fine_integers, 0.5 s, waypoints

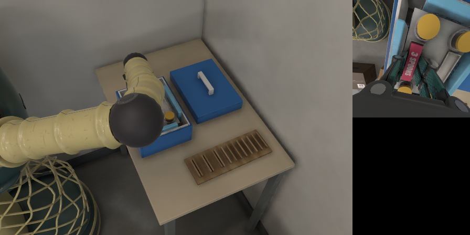R 588 -144 122, 0 -1 -100, 99 -11 0, 30. Base. Camera 278 -939 1161, 31 52 -79, 86 -51 0
58825,-14442,12200,23346,20959,-61,3020,0,0,0

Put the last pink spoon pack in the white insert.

59001,-14114,16039,23336,20953,-56,3015,1,8,1
